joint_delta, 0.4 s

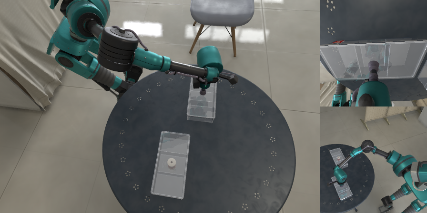R joints -38 132 41 74 -65 64 3, 521 -313 792, 0 0 -100, 18 -98 0, 0. Torso joints 329. Camera 479 -781 1483, -14 49 -86, 98 17 -6

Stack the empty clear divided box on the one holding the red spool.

R590439482506496576446500
